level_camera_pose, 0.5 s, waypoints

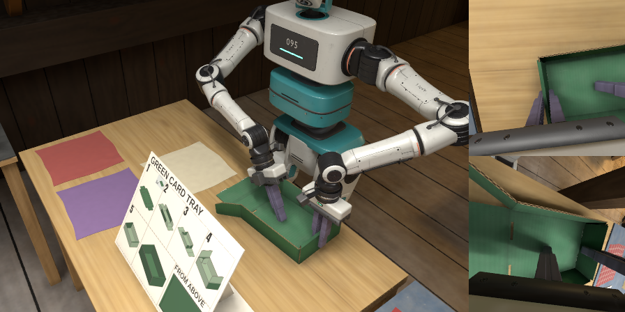R 141 904 919, 32 86 -39, 56 -50 -66, 0. L 235 888 809, 0 100 1, -65 -1 76, 13. Base. Camera 920, 0 59 81, 100 0 0
R535726480532586461556450434000 L559722452500600501435499576013 B500500500

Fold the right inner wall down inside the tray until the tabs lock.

R536730481532587463556451433000 L559722452500600500435500576008
